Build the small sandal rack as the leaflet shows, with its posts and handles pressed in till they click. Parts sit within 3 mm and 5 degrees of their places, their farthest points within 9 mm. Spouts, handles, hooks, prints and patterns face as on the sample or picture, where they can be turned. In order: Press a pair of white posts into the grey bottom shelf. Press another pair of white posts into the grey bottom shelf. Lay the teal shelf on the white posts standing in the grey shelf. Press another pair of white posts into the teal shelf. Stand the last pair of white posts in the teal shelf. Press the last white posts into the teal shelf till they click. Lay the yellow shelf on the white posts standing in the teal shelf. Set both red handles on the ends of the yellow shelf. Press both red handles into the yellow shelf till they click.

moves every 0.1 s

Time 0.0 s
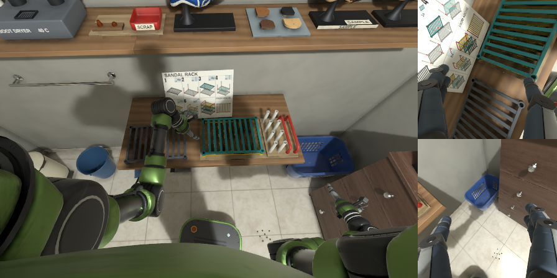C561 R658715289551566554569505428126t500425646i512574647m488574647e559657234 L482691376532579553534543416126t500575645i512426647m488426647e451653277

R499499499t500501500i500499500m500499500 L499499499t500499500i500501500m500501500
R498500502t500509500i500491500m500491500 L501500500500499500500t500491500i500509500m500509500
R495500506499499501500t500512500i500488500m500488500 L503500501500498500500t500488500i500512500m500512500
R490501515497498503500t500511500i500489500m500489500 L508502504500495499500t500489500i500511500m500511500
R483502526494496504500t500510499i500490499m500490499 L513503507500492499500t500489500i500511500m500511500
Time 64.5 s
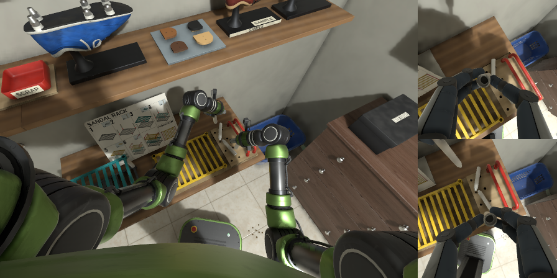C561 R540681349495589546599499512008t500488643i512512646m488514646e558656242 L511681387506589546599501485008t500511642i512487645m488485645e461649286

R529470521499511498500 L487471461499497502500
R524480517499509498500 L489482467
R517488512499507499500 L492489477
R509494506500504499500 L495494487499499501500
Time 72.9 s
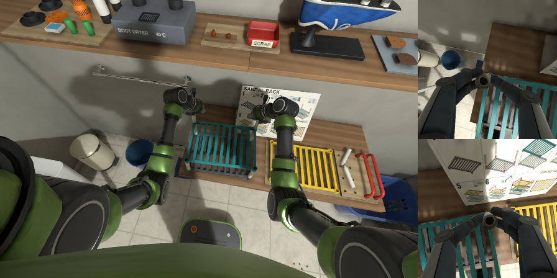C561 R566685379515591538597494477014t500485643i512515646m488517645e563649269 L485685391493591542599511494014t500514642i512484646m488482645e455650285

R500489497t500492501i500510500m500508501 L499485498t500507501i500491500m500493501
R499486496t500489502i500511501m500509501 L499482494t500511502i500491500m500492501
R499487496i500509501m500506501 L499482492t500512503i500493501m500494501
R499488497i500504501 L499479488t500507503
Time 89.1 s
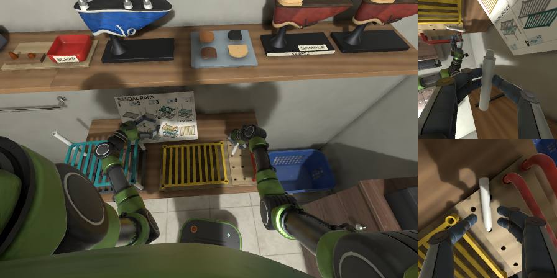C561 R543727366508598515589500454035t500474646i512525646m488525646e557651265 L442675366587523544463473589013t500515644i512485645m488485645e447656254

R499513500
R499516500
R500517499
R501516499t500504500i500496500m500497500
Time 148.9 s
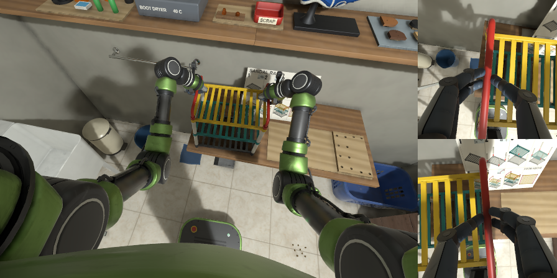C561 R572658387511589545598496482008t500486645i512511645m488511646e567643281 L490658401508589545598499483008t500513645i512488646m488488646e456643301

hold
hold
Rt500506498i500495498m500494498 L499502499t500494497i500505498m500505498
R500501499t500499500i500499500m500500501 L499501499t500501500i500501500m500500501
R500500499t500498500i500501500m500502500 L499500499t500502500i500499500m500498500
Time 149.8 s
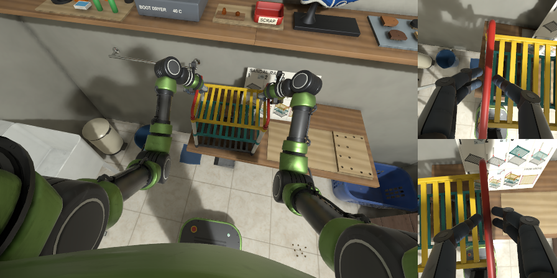C561 R572658387511588545598496482021t500480645i512517646m488518646e567643281 L490658402508589546598500483021t500519645i512482646m488482646e456642300

R502501513510499499500 L502501512510500498500i500490500m500491500
R503504520515499499500 L503504520514500497500
R504506526519499499500 L504506527518500497500
R505507530521500499500 L505507531521500497500
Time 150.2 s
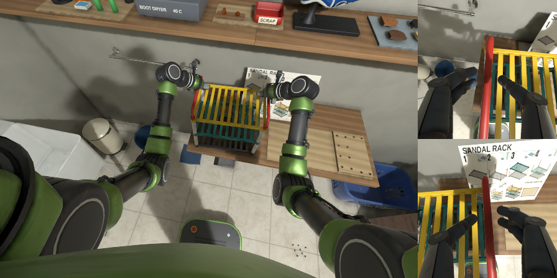C561 R574659395512579560599498483035t500473645i512525646m488526646e567644279 L491659410511580559598499482036t500528645i512474646m488475646e456644299

R505506531522500498500i500501500 L505506532522500497500
R505506530521500498500 L505506530521500497500
R505507527520500498500 L504507528520499497500
R504511520515500498500 L503511521515499498500
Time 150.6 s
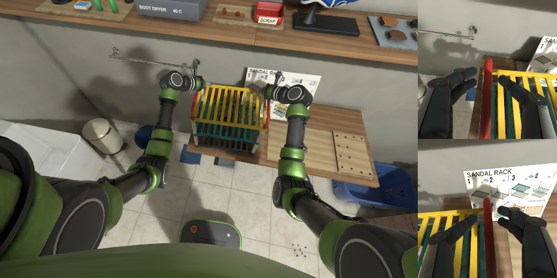C561 R575662406513563577599500483036t500473645i512526646m488526646e567645277 L493661420514563576598500482037t500528645i512474646m488474646e455644297

R503515513510500499500 L501516513510500499500
R501518506 L500518506
R500519502503500500500 L500519501503500499500
R500519499 L500519499
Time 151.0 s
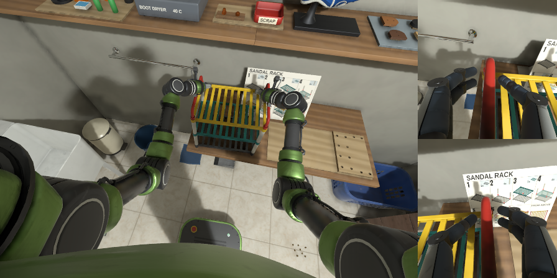C561 R576667409514557581599500483036t500473645i512526646m488526646e567646276 L493667423514558580598500482037t500528645i512474646m488474646e455645296

R500519498 L500519498
R500521498 L500521498
R500524500 L500525500
R500524500 L500524500
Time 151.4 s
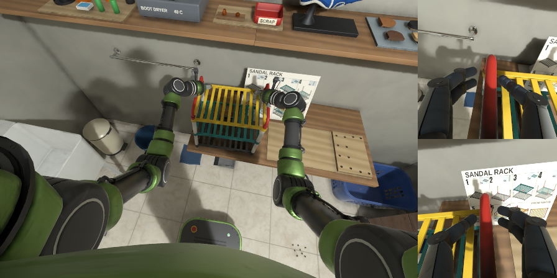C561 R577669411514560578598500482036t500473645i512526646m488526646e568645281 L494669426514560578599499483037t500528645i512474646m488474646e456644301

hold
L501521500505501500500
hold
hold
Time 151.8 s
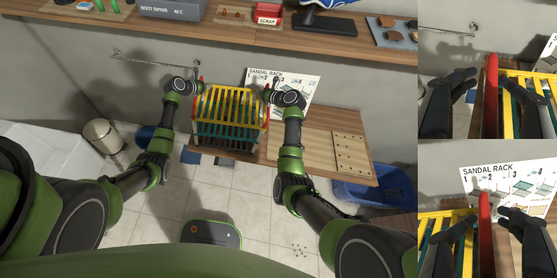C561 R577670411515563576598500481036t500473645i512526646m488526646e568644282 L493670426512563577599500484037t500528645i512474646m488474646e456643302

hold
R499514501 L502514501
R499508502 L502508501
R499497502 L502497501
R499485499t500495500i500505500m500505500 L502485499t500505500i500495500m500494500
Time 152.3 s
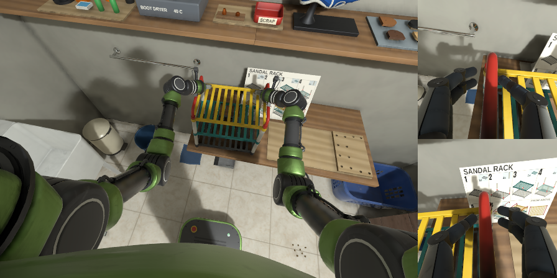C561 R577669410514563577598500482036t500473645i512526646m488526646e568644281 L493669425512563577599500484037t500528645i512474646m488474646e456644300

R498474491t500487500i500513500m500513500 L500474490t500513500i500486500m500486500
R496465479t500486500i500514500m500514500 L497464478t500513500m500486500
R493459463 L494459463
R492458453 L492457454
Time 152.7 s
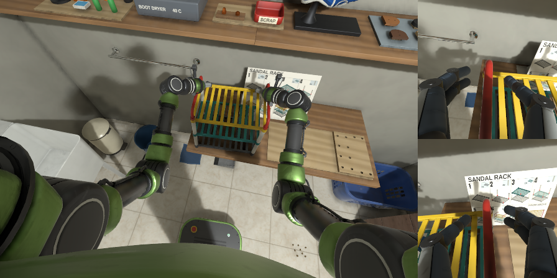C562 R575660402514558580599500483061t500460645i512538647m488538646e566647271 L492660417514559580598500483061t500540645i512461646m488461646e454647291

R495459449 L489459450
R500463449499500500500 L484463452499500500500
R514474452496500500500 L471474459496500500500
R528485454494500501500 L458485466494500501500
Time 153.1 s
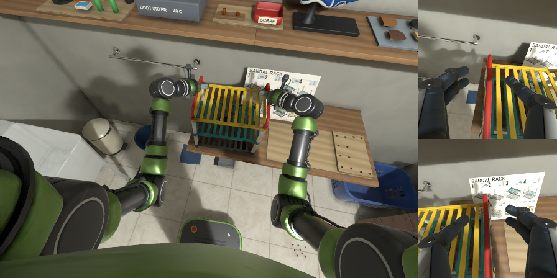C561 R575647387514558580599500483064t500459645i512540646m488540646e565651264 L487647403514559580598500483064t500541645i512460646m488460646e452651284

R540495456492500501500 L448495470492500501500
R545500457491500501500 L444499473492500502500
R543501461492500501500 L447501476492500502500
R538501466493500501500 L453501480493500502500
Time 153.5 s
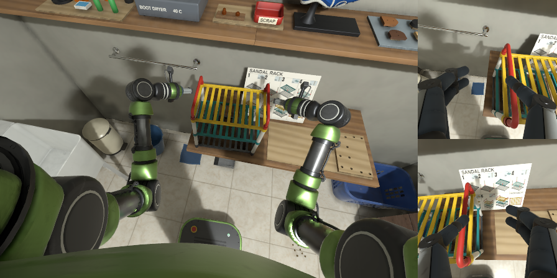C561 R588646372513565575599500483064t500459645i512540646m488540646e569653258 L469646393513565575598500482064t500541645i512460646m488460646e447652279

R528501475494501501500 L465502486494500501500
R519501483 L477502491
R510501491 L488501495
R505501495499500500500 L494500497
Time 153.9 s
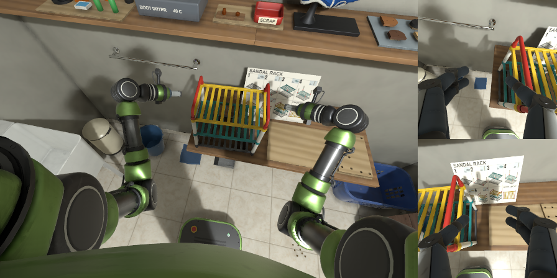C561 R596646366512569571598500483064t500459645i512540646m488540646e571653258 L460647390513569571598500482064t500541645i512460646m488460646e445652280

hold
hold
hold
hold
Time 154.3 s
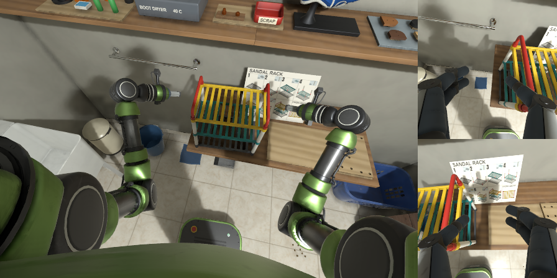C561 R596647365512569571599500483064t500459645i512540646m488540646e571653257 L459647390513569571598500482064t500541645i512460646m488460646e445652279

hold
hold
hold
hold
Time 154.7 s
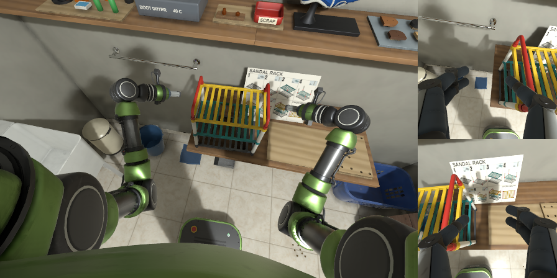C561 R596647365512569571599500483064t500459645i512540646m488540646e571653257 L459647390513569571598500482064t500541645i512460646m488460646e445652279

hold
hold
hold
hold
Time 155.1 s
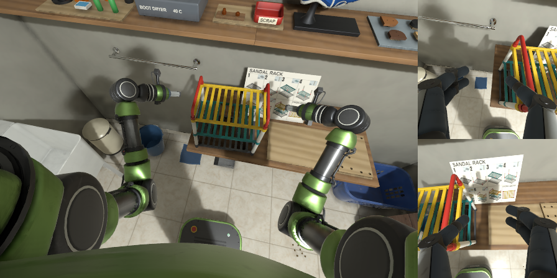C561 R596647365512569571599500483064t500459645i512540646m488540646e571653257 L459647390513569571598500482064t500541645i512460646m488460646e445652279

done
